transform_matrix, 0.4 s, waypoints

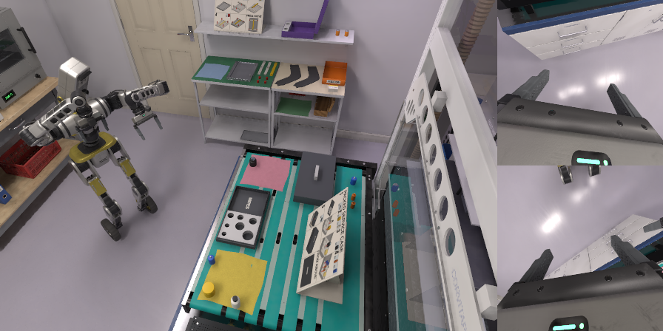R 397 -64 366, 0 0 -100, 0 100 0, 110. L 447 202 231, 50 0 -87, 0 -100 0, 110. Base. Camera 1823 -438 1370, -49 50 -71, 74 67 -4
right matrix: -1.000 0.000 0.002 0.397 0.000 1.000 -0.002 -0.064 -0.002 -0.002 -1.000 0.366; gripper: 0.110
left matrix: 0.865 -0.002 0.501 0.447 -0.003 -1.000 0.000 0.202 0.501 -0.002 -0.865 0.231; gripper: 0.110
base: 0.000 0.000 0.000

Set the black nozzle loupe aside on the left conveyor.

right matrix: -1.000 0.000 0.000 0.398 0.000 1.000 0.000 -0.065 0.000 0.000 -1.000 0.365
left matrix: 0.867 -0.002 0.499 0.450 -0.003 -1.000 0.002 0.200 0.499 -0.003 -0.867 0.230
base: -0.011 0.000 0.041
